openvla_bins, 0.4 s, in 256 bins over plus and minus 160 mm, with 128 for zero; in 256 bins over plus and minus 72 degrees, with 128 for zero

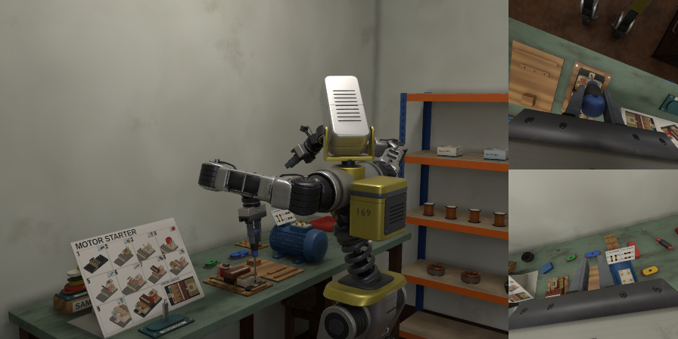R 145 -19 2196, -59 54 60, 66 -11 75, 17. L 4 249 1949, 10 99 8, -55 13 -82, 32. Base. Camera 717, 0 -99 -14

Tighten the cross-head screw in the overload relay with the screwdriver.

128 128 128 128 128 128 39 127 128 127 128 212 139 53 128 128 128
